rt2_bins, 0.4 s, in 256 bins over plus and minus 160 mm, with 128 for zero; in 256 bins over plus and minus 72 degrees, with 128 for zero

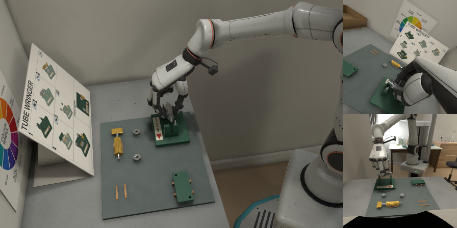R 604 6 119, -6 8 -100, 83 55 0, 18, tips 22 48 176, 33 87 178, 8 87 177, -14 61 80, -31 59 72. Base. Camera 251 732 934, 30 -63 -72, -91 -41 -2

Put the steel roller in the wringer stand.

0 128 128 119 128 128 128 249 128 128 128 128 128 128 128 128 128 128 128 128 128 128 128 128 128 128
